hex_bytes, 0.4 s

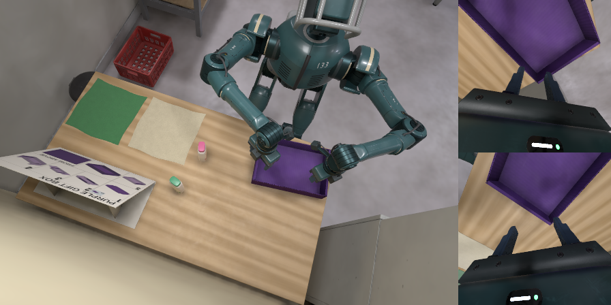R 162 920 319, 2 100 0, 59 -1 -81, 73. L 371 920 254, -1 100 0, 91 1 42, 41. Base. Camera 1883, 5 94 35, 100 -5 0

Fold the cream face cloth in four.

6DC7E37448167FFB596F47EF66F7537F681A4F0989800800800
